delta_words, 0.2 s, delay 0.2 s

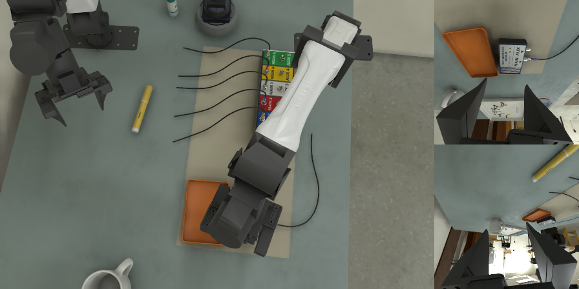R -277 766 297, 22 77 -60, 85 15 50, 75. L 50 827 102, -9 94 -32, 92 -4 -39, 75. Camera 929, -1 96 29, 100 1 0

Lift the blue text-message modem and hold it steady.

R right 0 L right 7 down 48 near 11 tipaway 5 ccw 9 tipleft 1 close 1
